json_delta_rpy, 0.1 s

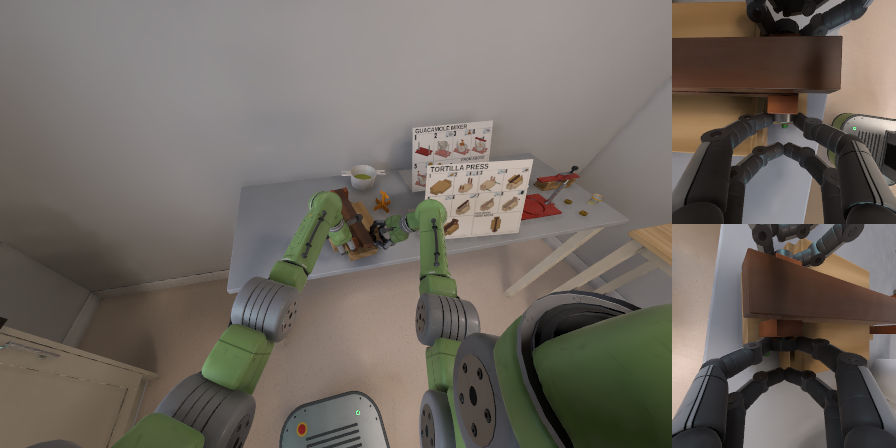R 606 -292 68, 44 37 -82, 85 11 51, 20, tips 18 -18 146, 18 19 146, -18 6 141, -18 -6 141. L 589 -164 69, 10 -30 -95, -99 -12 -7, 19, tips 18 16 147, 18 -19 146, -18 -7 143, -18 7 143. Base. Camera 110 -20 730, 66 -15 -74, -22 -98 0

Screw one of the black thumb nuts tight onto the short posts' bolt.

{"right": {"position": {"x": 0.6, "y": 0.3, "z": 0.0}, "rotation": {"roll": -0.5, "pitch": 7.0, "yaw": 0.0}, "grip": 0.04, "thumb": {"thumb_x": 0.0, "thumb_y": -2.4, "thumb_z": 2.0}, "index": {"index_x": 0.0, "index_y": 3.2, "index_z": 4.1}, "middle": {"middle_x": 0.0, "middle_y": 4.5, "middle_z": 4.4}, "ring": {"ring_x": 0.0, "ring_y": -4.5, "ring_z": 4.4}}, "left": {"position": {"x": 0.3, "y": 0.1, "z": -0.2}, "grip": 0.03, "index": {"index_x": 0.0, "index_y": 1.0, "index_z": 0.0}}}
